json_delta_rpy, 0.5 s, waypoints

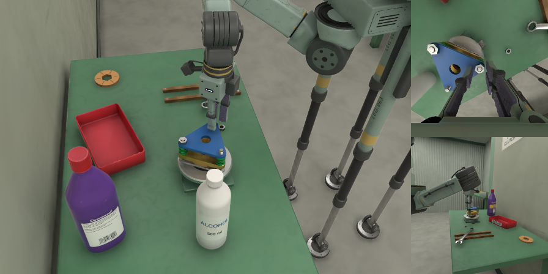R 598 119 141, 0 0 -100, -68 -73 0, 27. Base. Camera 847 765 816, -22 -64 -73, -95 31 2

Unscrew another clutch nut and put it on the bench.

{"arm": {"position": {"x": 1.1, "y": 0.9, "z": -0.5}, "rotation": {"roll": 0.0, "pitch": 0.0, "yaw": -14.6}}}
